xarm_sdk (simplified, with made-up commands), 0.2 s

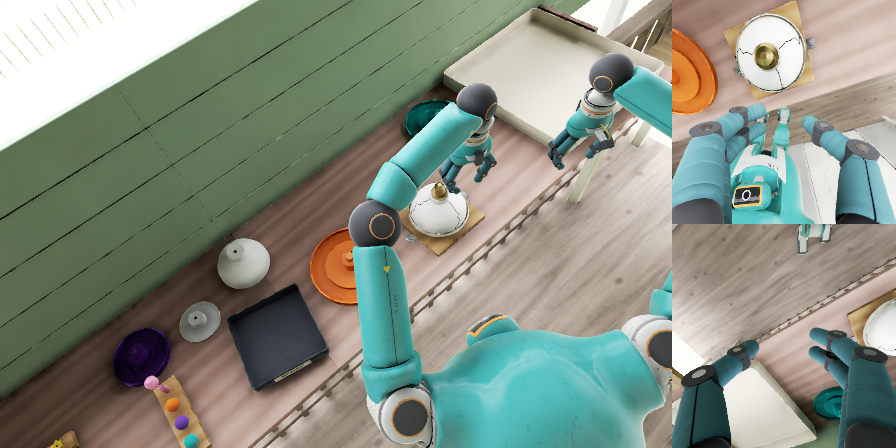R 476 -293 1198, 0 0 -100, 0 100 0, 56, tips 0 -37 146, 12 36 147, -12 36 147. L 472 -37 1211, 0 0 -100, 11 -99 0, 40, tips 0 29 145, 12 -28 147, -12 -28 147. Base. Camera -123 239 2051, 56 4 -83, -18 -97 -16
right.set_servo_cartesian([476.1, -293.0, 1197.5, 179.9, 0.1, 180.0])
right.set_gripper_position(375)
right.move_thumb(0.0, -36.9, 145.6)
right.move_index(11.5, 35.9, 146.7)
right.move_middle(-11.5, 35.9, 146.7)
left.set_servo_cartesian([471.6, -36.8, 1211.2, 180.0, 0.0, 6.3])
left.set_gripper_position(267)
left.move_thumb(0.0, 28.9, 145.3)
left.move_index(11.5, -27.8, 146.7)
left.move_middle(-11.5, -27.8, 146.7)
base.move(0.0, 0.0, 0.0)

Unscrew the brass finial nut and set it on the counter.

right.set_servo_cartesian([473.9, -291.7, 1198.9, 179.9, 0.2, 180.0])
right.set_gripper_position(378)
right.move_thumb(0.0, -37.3, 145.8)
right.move_index(11.5, 36.3, 146.7)
right.move_middle(-11.5, 36.3, 146.7)
left.set_servo_cartesian([469.3, -35.7, 1212.6, 180.0, -0.1, 6.3])
left.set_gripper_position(271)
left.move_thumb(0.0, 29.2, 145.4)
left.move_index(11.5, -27.5, 146.2)
left.move_middle(-11.5, -27.5, 146.2)
base.move(39.7, -5.5, 2.7)
